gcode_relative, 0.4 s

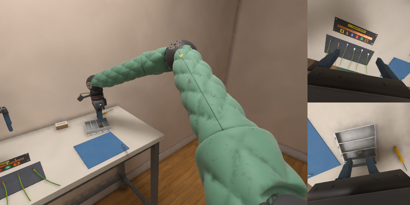R 920 -514 55, 0 0 -100, 94 -34 0, 39. L 900 -69 179, 0 0 -100, 0 -100 0, 110. Camera 126 -74 527, 60 -69 -40, -75 -66 1

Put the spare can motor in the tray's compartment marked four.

T1 G91 G1 X2.7 Y1.3 Z-30.3 A-0.3 B0.0 C1.3 S39.1
T2 G91 G1 X-0.2 Y0.0 Z0.2
